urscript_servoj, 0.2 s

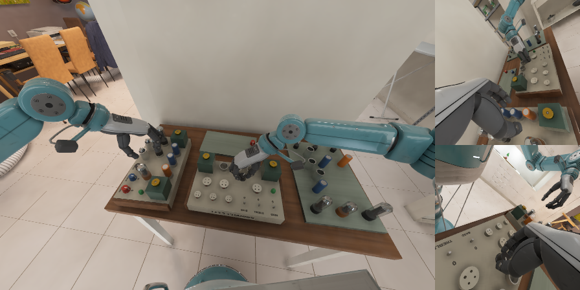R joints 84 52 -92 112 99 -49 -37, 410 -127 105, 0 0 -100, 2 100 0, 16, tips 16 30 125, 21 62 125, 4 60 126. L joints 70 53 -53 113 88 -73 -11, 460 175 215, 1 1 -100, -43 90 0, 45, tips 15 -17 124, 21 -77 125, 4 -77 125. Torso joints 315. Base. Head -6 47. Camera 145 -9 551, 68 -7 -73, -11 -99 0
servoj([1.4653, 0.9045, -1.6117, 1.9581, 1.7290, -0.8628, -0.6400]) # right
rq_move(213) # right
set_thumb([0.016, 0.030, 0.125]) # right
set_index([0.021, 0.062, 0.125]) # right
set_middle([0.004, 0.060, 0.126]) # right
servoj([1.2213, 0.9319, -0.9200, 1.9808, 1.5290, -1.2824, -0.1923]) # left
rq_move(137) # left
set_thumb([0.015, -0.017, 0.124]) # left
set_index([0.021, -0.077, 0.125]) # left
set_middle([0.004, -0.077, 0.125]) # left
set_torso([0.315])
set_base([0.000, 0.000, 0.0000])
set_head([-0.1081, 0.8123])

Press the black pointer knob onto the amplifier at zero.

servoj([1.4701, 0.8986, -1.6251, 1.9855, 1.7974, -0.9154, -0.7914]) # right
rq_move(254) # right
set_thumb([0.016, 0.041, 0.122]) # right
set_index([0.020, 0.056, 0.123]) # right
set_middle([0.005, 0.053, 0.123]) # right
rq_move(136) # left
set_thumb([0.016, -0.017, 0.124]) # left
